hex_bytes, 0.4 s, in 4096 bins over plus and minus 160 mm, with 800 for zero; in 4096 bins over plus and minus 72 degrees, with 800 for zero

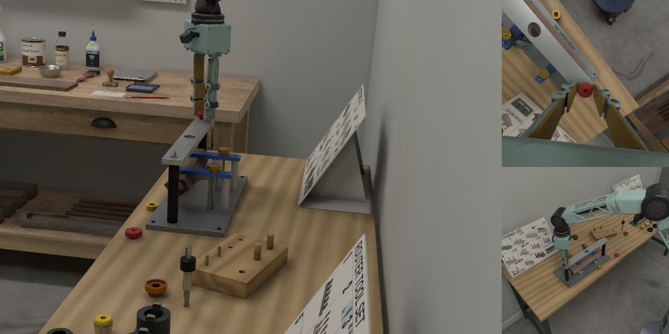R -100 497 2065, 0 100 0, -57 0 82, 46. Camera 1558, 2 30 95, 100 -6 0

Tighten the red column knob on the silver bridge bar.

80180C7EC80080673BB8C
